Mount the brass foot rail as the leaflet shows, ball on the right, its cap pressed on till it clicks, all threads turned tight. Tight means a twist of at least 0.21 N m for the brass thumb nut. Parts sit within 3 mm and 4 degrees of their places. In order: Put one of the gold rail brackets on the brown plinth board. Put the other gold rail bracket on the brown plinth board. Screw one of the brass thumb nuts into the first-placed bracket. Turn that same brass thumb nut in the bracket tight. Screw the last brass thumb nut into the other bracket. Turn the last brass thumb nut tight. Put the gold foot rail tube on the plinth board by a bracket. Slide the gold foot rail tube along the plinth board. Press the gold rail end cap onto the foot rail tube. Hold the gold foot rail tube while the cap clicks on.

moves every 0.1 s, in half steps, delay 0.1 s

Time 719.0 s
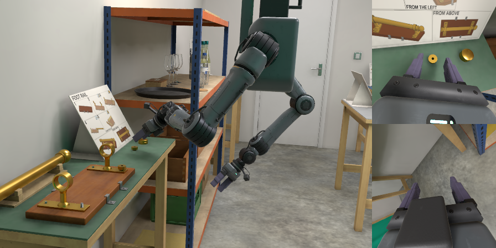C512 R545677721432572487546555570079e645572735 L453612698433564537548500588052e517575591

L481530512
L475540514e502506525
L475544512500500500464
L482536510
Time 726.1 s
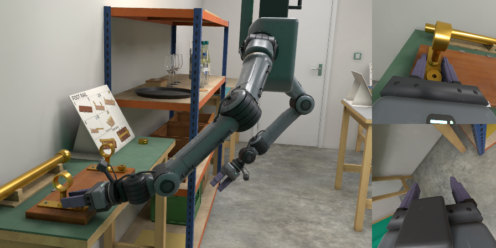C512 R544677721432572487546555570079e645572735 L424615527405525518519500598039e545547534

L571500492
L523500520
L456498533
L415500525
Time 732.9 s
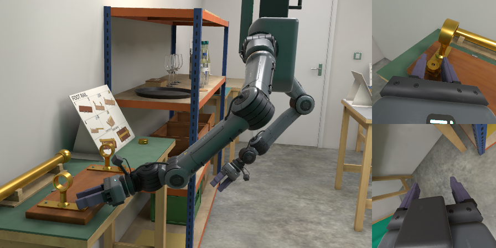C512 R545677721432572487546555570079e645572735 L429615525407529476475500597031e551545532

L502500499500478500500
hold
hold
L498500501500516500500
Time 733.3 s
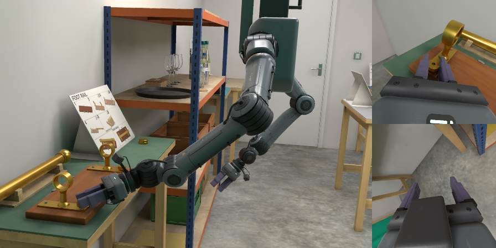C512 R545677721432572487546555570079e645572735 L430615525412529464462500593027e551550534

L497500503500530500500
L497500503500536500500
L497500503500536500500
L497500505500536500500
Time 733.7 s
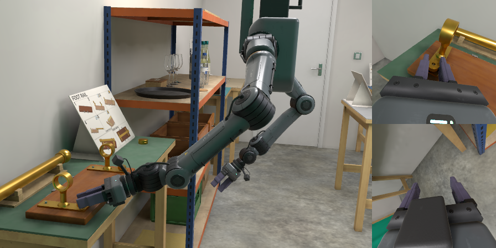C512 R545677721432572487546555570079e645572735 L430615525406529482482500598027e551546532

L499500504500534500500
L499500503500522500500
hold
hold
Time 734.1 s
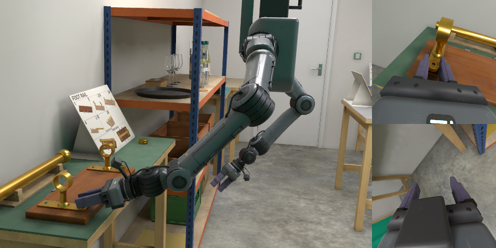C512 R545677721432572487546555570079e645572735 L430615526404529499499500600027e550543530

hold
L499500503500520500500
L499500504500534500500
L499500504500538500500
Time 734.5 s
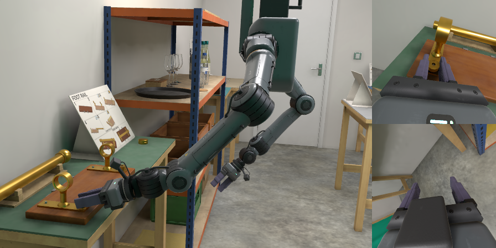C512 R545677721432572487546555570079e645572735 L429615526405529507507500600028e550543530

L501500504500536500500
L501500504500536500500
L503500503500534500500
L503500501498522501500
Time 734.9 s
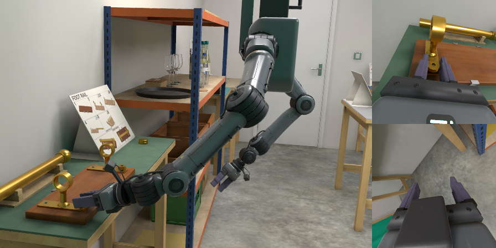C512 R545677721432572487546555570079e645572735 L429615527411529534536499593029e545545533

hold
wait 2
L500500500500500500517
hold
hold
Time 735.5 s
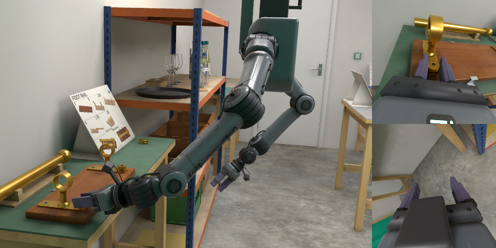C512 R545677721432572487546555570079e645572735 L430615527412529537539500592029e545545533

hold
hold
hold
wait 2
L511482494506494494500
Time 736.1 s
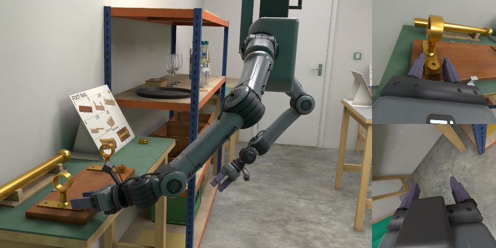C512 R545677721432572487546555570079e645572735 L430615527412529537539500592046e545545533

L520464491515488489500
L523456499520482485500
L519460515524480484500
L512470532526480483500
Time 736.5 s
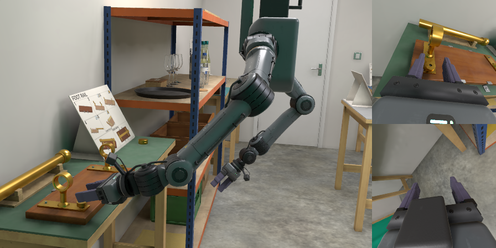C512 R545677721432572487546555570079e645572735 L434607528411533530526483595046e549531526

L503482543526480483503
L492492549526480483500
L480496550524480484500
L467498555524478484500
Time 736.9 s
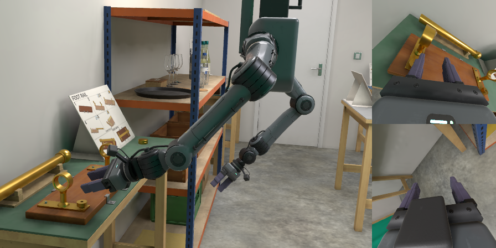C512 R545677721432572487546555570079e645572735 L433605536411538524510464593046e549524525

L458500559526478483500
L455502558526480483500
L457504551524480484500
L460502546524480482500
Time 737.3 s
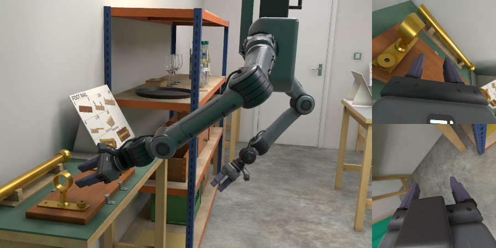C512 R545677721432572487546555570079e645572735 L424605549412545518490446584049e547530526

L459502544524480482500
L458502547524480484500
L457504551526478483500
L456502554526478483500
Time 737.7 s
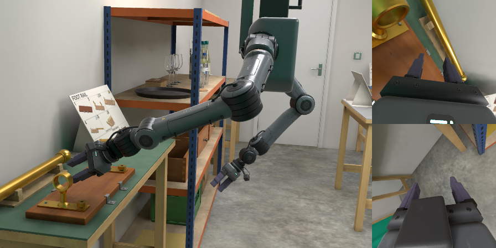C512 R545677721432572487546555570079e645572735 L415605559416552514471434569049e543540531

L452502555524480482500
L451502557524480482500
L450500560526480483503
L454502559526478483500
